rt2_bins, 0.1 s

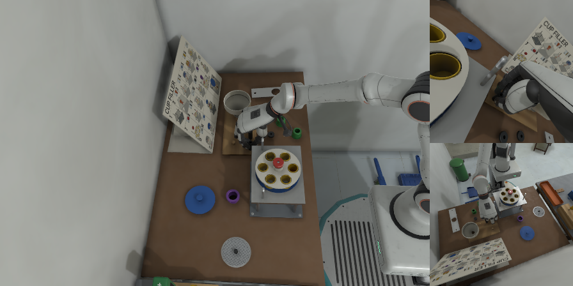R 620 -267 59, 1 0 -100, 100 2 1, 7, tips 21 53 176, 34 81 178, 8 81 177, -14 61 79, -31 60 72. Base. Camera 596 445 1173, 13 -53 -84, -99 -8 -10

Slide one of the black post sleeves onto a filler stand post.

0 128 128 136 128 128 128 255 128 128 128 128 128 128 128 128 128 128 128 128 128 128 128 128 128 128
